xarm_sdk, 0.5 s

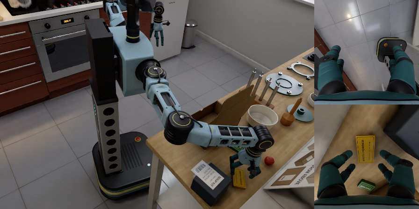R 331 -628 62, 0 0 -100, -85 53 0, 59, tips 19 -39 131, 19 37 131, -19 37 131, -19 -37 131. L 362 420 133, 0 0 -100, 0 -100 0, 112, tips 19 66 131, 19 -66 131, -19 -66 131, -19 66 131. Base. Camera -265 -964 906, 33 66 -67, 92 -38 8
right.set_servo_cartesian([330.8, -627.6, 62.4, 179.7, 0.0, -122.3])
right.set_gripper_position(452)
right.move_thumb(18.6, -38.8, 131.3)
right.move_index(18.6, 36.8, 131.2)
right.move_middle(-18.6, 36.7, 131.2)
right.move_ring(-18.6, -36.7, 131.2)
left.set_servo_cartesian([362.0, 420.3, 132.9, 180.0, 0.1, 0.0])
left.set_gripper_position(850)
left.move_thumb(18.6, 66.1, 131.0)
left.move_index(18.6, -66.1, 131.0)
left.move_middle(-18.6, -66.1, 131.0)
left.move_ring(-18.6, 66.1, 131.0)
base.move(0.0, 0.0, 0.0)

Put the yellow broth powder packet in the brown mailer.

right.set_servo_cartesian([333.0, -632.3, 16.8, 179.7, 0.0, -121.8])
right.set_gripper_position(509)
right.move_thumb(18.6, -41.9, 131.3)
right.move_index(18.6, 41.5, 131.3)
right.move_middle(-18.6, 41.4, 131.3)
right.move_ring(-18.6, -41.4, 131.3)
left.set_servo_cartesian([362.2, 420.3, 132.8, 179.9, 0.1, -0.1])
